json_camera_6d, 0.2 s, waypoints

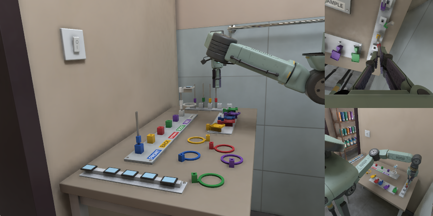R 294 -125 1294, 5 97 22, 8 -23 97, 4. Base. Camera 324, -5 -97 -22
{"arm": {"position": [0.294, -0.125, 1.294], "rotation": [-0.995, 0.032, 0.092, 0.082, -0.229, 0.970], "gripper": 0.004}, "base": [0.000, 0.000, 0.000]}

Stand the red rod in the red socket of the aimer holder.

{"arm": {"position": [0.293, -0.137, 1.291], "rotation": [-0.995, 0.032, 0.093, 0.083, -0.230, 0.970], "gripper": 0.000}, "base": [0.000, 0.000, 0.000]}
